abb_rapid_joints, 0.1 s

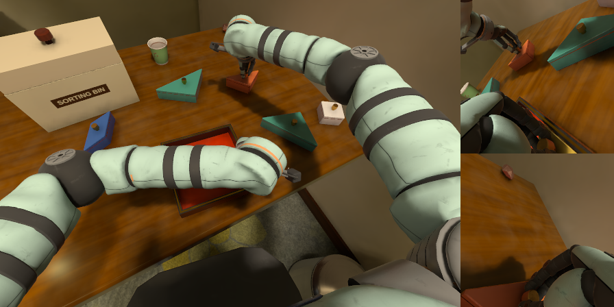R joints 87 39 -80 51 77 -84 110, 717 -262 57, 0 0 -100, 71 -70 0, 10, tips 13 28 105, 18 50 106, 3 50 105. L joints 78 4 -73 102 72 -128 137, 385 -149 66, 0 -2 -100, -99 17 0, 9, tips 13 -25 105, 18 -47 106, 3 -46 105. Torso joints 183. Base. Head -16 49. Camera 172 -23 523, 47 -19 -86, -28 -96 6
T_ROB_R: MoveAbsJ [87.0,38.7,-79.7,51.4,77.1,-83.6,110.5], vmax, fine, tool0;
T_ROB_R: g_MoveTo 9.6;
T_ROB_R: Set_thumb [12.8,27.8,104.5];
T_ROB_R: Set_index [17.8,50.3,105.6];
T_ROB_R: Set_middle [3.3,49.7,105.3];
T_ROB_L: MoveAbsJ [78.1,4.4,-72.9,102.1,72.5,-127.6,137.4], vmax, fine, tool0;
T_ROB_L: g_MoveTo 9.2;
T_ROB_L: Set_thumb [12.7,-24.8,105.0];
T_ROB_L: Set_index [17.7,-47.2,106.1];
T_ROB_L: Set_middle [3.0,-45.8,105.4];
Set_torso [183.0];
Set_base [0.0,0.0,0.0];
Set_head [-16.4,48.6];

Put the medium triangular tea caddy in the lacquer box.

T_ROB_R: MoveAbsJ [86.4,42.1,-79.6,58.2,76.2,-82.6,109.1], vmax, fine, tool0;
T_ROB_R: g_MoveTo 0.0;
T_ROB_R: Set_thumb [13.1,35.4,102.4];
T_ROB_R: Set_index [17.4,45.6,104.2];
T_ROB_R: Set_middle [3.5,46.5,104.4];
T_ROB_L: MoveAbsJ [78.2,4.5,-72.7,102.2,72.8,-127.9,137.5], vmax, fine, tool0;
T_ROB_L: g_MoveTo 10.4;
T_ROB_L: Set_thumb [12.7,-23.7,105.0];
T_ROB_L: Set_index [17.8,-48.3,106.2];
T_ROB_L: Set_middle [3.0,-47.4,105.5];
Set_base [0.1,0.0,0.0];
Set_head [-16.2,48.4];
